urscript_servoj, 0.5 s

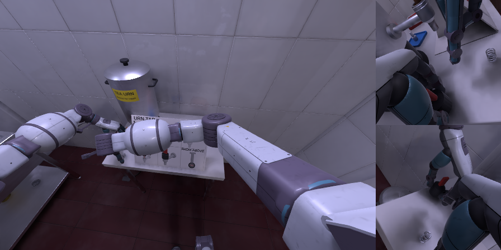R joints 76 -1 -94 89 25 -78 82, 577 333 79, 3 2 -100, 96 27 3, 85, tips 22 -14 152, 22 129 153, 8 54 93. L joints 67 51 -66 65 110 -69 -84, 713 395 36, -1 0 -100, -11 99 0, 32, tips 21 -32 153, 34 -84 154, 9 -84 154. Torso joints 543. Base. Camera 140 -9 721, 67 -9 -74, -12 -99 0
servoj([1.3260, -0.0213, -1.6437, 1.5586, 0.4352, -1.3656, 1.4385]) # right
rq_move(72) # right
set_thumb([0.022, -0.014, 0.152]) # right
set_index([0.022, 0.129, 0.153]) # right
set_middle([0.008, 0.054, 0.093]) # right
servoj([1.1638, 0.8878, -1.1567, 1.1308, 1.9213, -1.1967, -1.4683]) # left
rq_move(187) # left
set_thumb([0.021, -0.032, 0.153]) # left
set_index([0.034, -0.084, 0.154]) # left
set_middle([0.009, -0.084, 0.154]) # left
set_torso([0.543])
set_base([0.000, 0.000, 0.0000])

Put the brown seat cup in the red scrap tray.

servoj([1.3231, -0.0366, -1.6321, 1.5237, 0.4336, -1.3769, 1.4488]) # right
set_thumb([0.021, -0.014, 0.152]) # right
servoj([1.1861, 0.8465, -1.1575, 1.0706, 1.9112, -1.2348, -1.5109]) # left
rq_move(219) # left
set_thumb([0.024, -0.053, 0.147]) # left
set_index([0.032, -0.073, 0.152]) # left
set_middle([0.008, -0.075, 0.151]) # left
set_base([0.002, -0.022, 0.0337])
